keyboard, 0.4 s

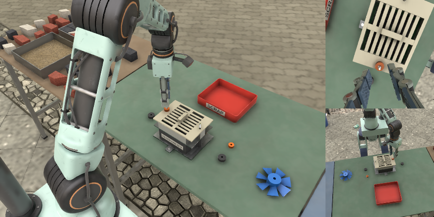R -27 657 764, -1 100 0, -11 0 -99, 35. Base. Camera 812, -4 68 73, 100 6 0

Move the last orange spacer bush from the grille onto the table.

> d1 f24
